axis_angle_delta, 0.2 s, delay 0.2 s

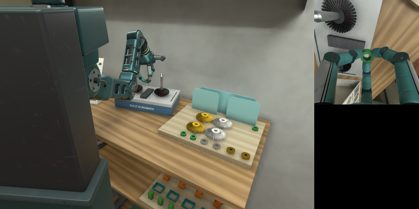R 618 -112 1001, 0 -2 -100, -84 54 -1, 21, tips 0 -18 151, 18 10 151, -15 9 151. Base. Camera -393 -259 1366, 89 8 -45, 9 -100 0

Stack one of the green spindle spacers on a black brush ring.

position: 6.8 5.4 4.5; rotation: 0.06 0.00 1.00 8.9; gripper: 0.6; thumb: 0.0 1.5 -0.8; index: -2.2 -1.2 -1.3; middle: 2.2 -1.2 -1.4
base: 0.0 0.0 0.0
